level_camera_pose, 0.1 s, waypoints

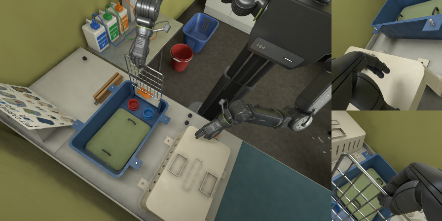R -28 522 464, 5 100 -3, -32 -1 -95, 0, tips 11 39 103, 18 42 104, 3 44 105, -10 37 102, -23 41 91. L 273 710 252, -1 100 2, 87 0 49, 66, tips 12 0 104, 20 -78 106, 5 -78 105, -8 -34 56, -18 -33 50. Base. Camera 903, 11 89 45, 99 -12 0
R493630366505600497468499405000t500500500i500500500m500500500r500500500l500500500 L568677313499600502587500549066t500500500i500500500m500500500r500500500l500500500 B500500500

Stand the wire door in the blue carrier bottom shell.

R493634366504600498468499405001t509527484i498479487m501494497l501499500 L568677313499600502587500549067r500500499 B500501500
